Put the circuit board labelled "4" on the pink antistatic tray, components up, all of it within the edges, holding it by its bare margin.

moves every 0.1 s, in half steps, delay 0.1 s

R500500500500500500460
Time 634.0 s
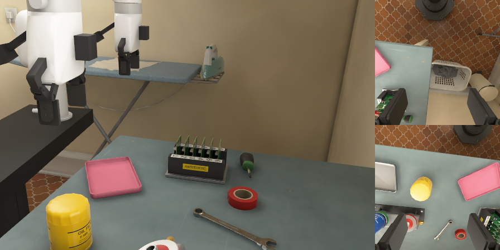C520 R450547386500600500512500599089e362485447 L458553500500600500512500599089e382483575

R512502510500496500460
R530506527500490500460
R552510548500480500460
R570512562500474500460
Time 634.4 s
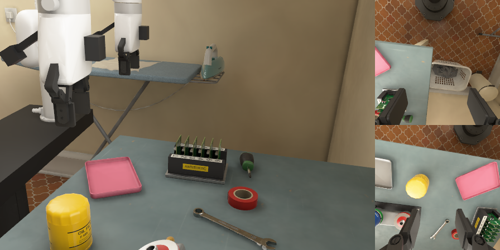C520 R454548390500600500507500600046e362485445 L458553500500600500512500599089e382483575

R580516571500468500472e528496461
R585514574498466499500e543508485
R587514576498464499500
R587518576499462497500
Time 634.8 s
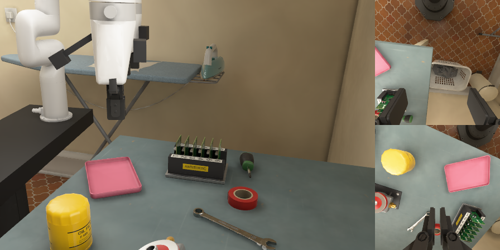C520 R470551404499600500485500599008e368485439 L458553500500600500512500599089e382482575

R582524572501462498500
R576524566501462498500
R574526562500460500500
R569526559500460500500
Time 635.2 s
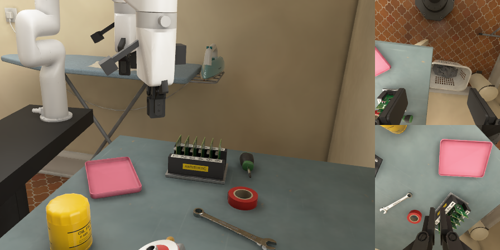C520 R486555419500600500458500591008e382492445 L458553500500600500512500599089e382482575

R562526555501460498500
R557524549501460498500
R553524544501460498500e541534496
R548526540500460500500e538532493
